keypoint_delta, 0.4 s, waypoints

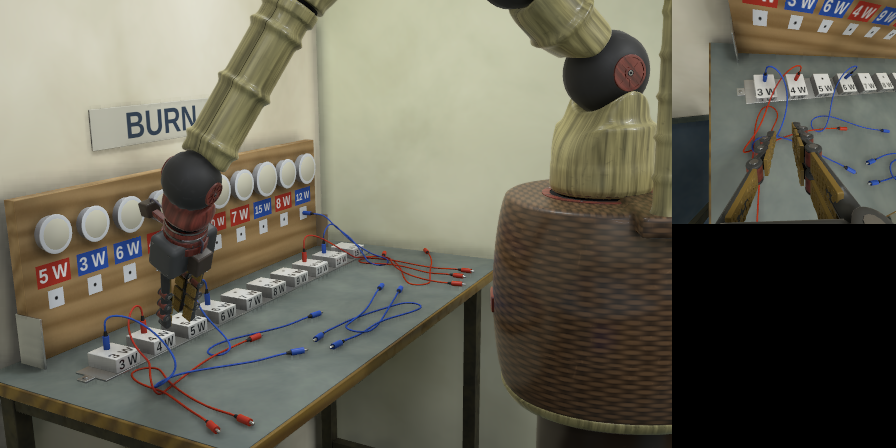R -269 402 1186, -24 84 49, 62 -25 74, 26. Base. Camera 1309, -1 22 98, 100 3 0

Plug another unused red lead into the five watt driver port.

R537504458554529403557547405 B500500500
